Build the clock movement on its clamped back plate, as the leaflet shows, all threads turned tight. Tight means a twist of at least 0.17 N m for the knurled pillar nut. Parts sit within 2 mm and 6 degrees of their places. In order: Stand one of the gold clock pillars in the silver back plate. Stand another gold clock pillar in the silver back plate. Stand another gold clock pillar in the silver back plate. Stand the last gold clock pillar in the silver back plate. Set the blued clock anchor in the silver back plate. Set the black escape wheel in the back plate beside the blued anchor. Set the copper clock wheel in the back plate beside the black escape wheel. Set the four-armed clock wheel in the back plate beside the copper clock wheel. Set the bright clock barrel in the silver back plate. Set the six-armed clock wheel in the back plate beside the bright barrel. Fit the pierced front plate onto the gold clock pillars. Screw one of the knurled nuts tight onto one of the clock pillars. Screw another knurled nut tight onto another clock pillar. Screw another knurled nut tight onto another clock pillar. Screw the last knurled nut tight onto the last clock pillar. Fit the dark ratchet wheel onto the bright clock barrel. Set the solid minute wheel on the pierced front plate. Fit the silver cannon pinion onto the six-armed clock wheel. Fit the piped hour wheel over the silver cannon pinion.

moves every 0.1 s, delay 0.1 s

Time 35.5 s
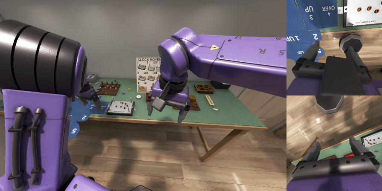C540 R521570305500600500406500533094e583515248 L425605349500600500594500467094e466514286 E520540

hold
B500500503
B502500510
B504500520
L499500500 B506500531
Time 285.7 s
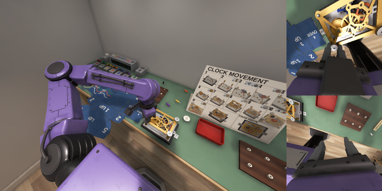C546 R597557267500600500600500493062e619536193 L506614316500600500528500404023e423555331 E532546

L500500500500576500500e501516504
L500500500500576500500
L500500500500576500500
L500500500500577500500e501517504
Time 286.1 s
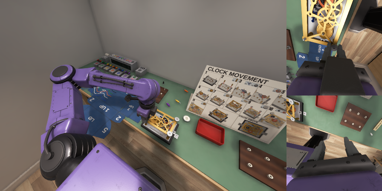C546 R597557267500600500600500493062e619536193 L506614316500600500444500417023e423560332 E532546

L500500500500576500500
L500500500500576500500
L500500500500576500500e502514502
L500500500500577500500
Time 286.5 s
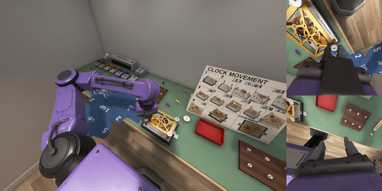C546 R597558267500600500600500493062e619536193 L506614316500600500400500491023e424565333 E532546

L500500500500577500500e503516502
L500500500500577500500
L500500500500576500500e503518503
L500500500500576500500
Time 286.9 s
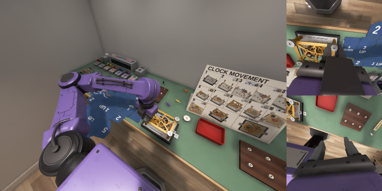C546 R597557267500600500600500493062e619535193 L506613316500600500430500571023e425569334 E532546

L500500500500576500500
L500500500500576500500e505518501
L500501500500577500500
L500501500500575500500
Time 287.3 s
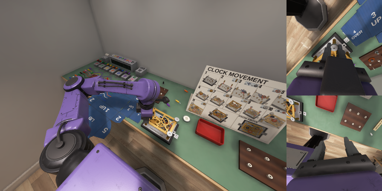C546 R597558267500600500600500493062e619536193 L506614316500600500509500600023e426576335 E532546

L500501500500567500500e505519500
L500501500500552500510
L500501500500522499508
L500500500500490499500
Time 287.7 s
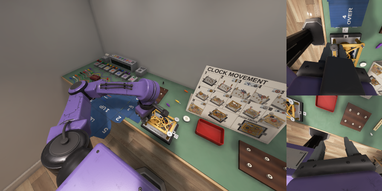C546 R597558267500600500600500493062e619536193 L506615316500600500577500564033e427582335 E532546

L500500500500460500500
L500499500500442500500e498484500
L500500500500433500500
L500500500500430500500
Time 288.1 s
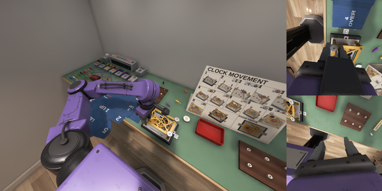C546 R597558267500600500600500493062e619536193 L506615316500600500564500577031e427580335 E532546

L500500500500429500500e496485500
L500499500500428500500
L500499500500428500500
L500500500500428500500e498484498
